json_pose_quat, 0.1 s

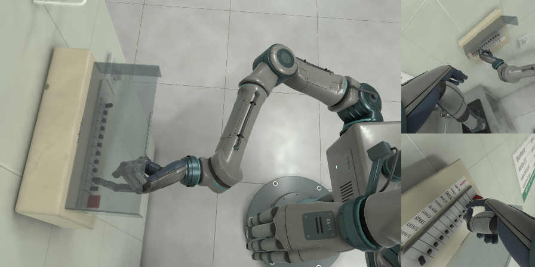R 695 -14 1439, 74 -58 35, 59 80 7, 0, tips 33 78 94, 37 110 115, 5 29 74, -8 26 69, -19 29 64. L 405 155 1572, 0 0 -100, -100 0 0, 93, tips 15 10 122, 21 -103 119, 4 -105 123, -13 -106 119, -28 -102 98. Camera 546 214 2183, -2 -34 -94, -100 5 1
{"right": {"position": [0.695, -0.014, 1.439], "rotation": [0.786, 0.207, 0.532, -0.237], "gripper": 0.000, "thumb": [0.033, 0.078, 0.094], "index": [0.037, 0.110, 0.115], "middle": [0.005, 0.029, 0.074], "ring": [-0.008, 0.026, 0.069], "little": [-0.019, 0.029, 0.064]}, "left": {"position": [0.405, 0.155, 1.572], "rotation": [0.000, 0.707, -0.707, 0.000], "gripper": 0.093, "thumb": [0.015, 0.010, 0.122], "index": [0.021, -0.103, 0.119], "middle": [0.004, -0.105, 0.123], "ring": [-0.013, -0.106, 0.119], "little": [-0.028, -0.102, 0.098]}}

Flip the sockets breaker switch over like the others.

{"right": {"position": [0.685, -0.015, 1.444], "rotation": [0.791, 0.223, 0.522, -0.230], "thumb": [0.033, 0.078, 0.095], "index": [0.021, 0.109, 0.116], "ring": [-0.008, 0.026, 0.068], "little": [-0.019, 0.029, 0.065]}, "left": {"position": [0.404, 0.155, 1.572]}}
